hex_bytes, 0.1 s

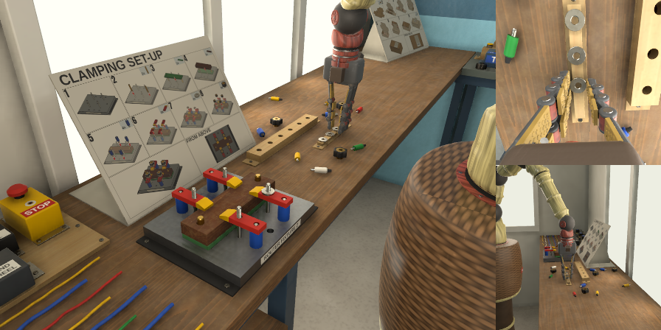R 242 428 1004, 0 100 0, -81 0 59, 22. Base. Camera 460, 0 49 87, 100 1 0

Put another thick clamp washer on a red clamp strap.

7FD8007CD800800800E6C800800800
